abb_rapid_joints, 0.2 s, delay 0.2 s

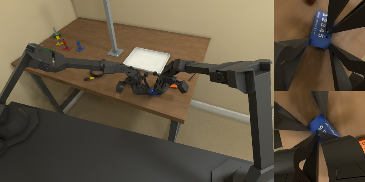R joints 38 33 90 28 42 114, 436 -94 30, 4 44 -90, 100 -9 0, 2. L joints 51 48 68 19 32 150, 434 -55 17, 20 -53 -82, -93 -37 1, 39. Camera -142 -215 669, 63 25 -74, 30 -95 -6
T_ROB_R: MoveAbsJ [38.1,33.5,89.8,28.5,41.7,114.3], vmax, fine, tool0;
T_ROB_R: g_MoveTo 2.5;
T_ROB_L: MoveAbsJ [51.4,48.1,67.8,18.9,32.1,149.7], vmax, fine, tool0;
T_ROB_L: g_MoveTo 39.0;

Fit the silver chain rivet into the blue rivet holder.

T_ROB_R: MoveAbsJ [37.9,34.1,89.7,28.8,41.8,114.1], vmax, fine, tool0;
T_ROB_R: g_MoveTo 0.0;
T_ROB_L: g_MoveTo 29.0;
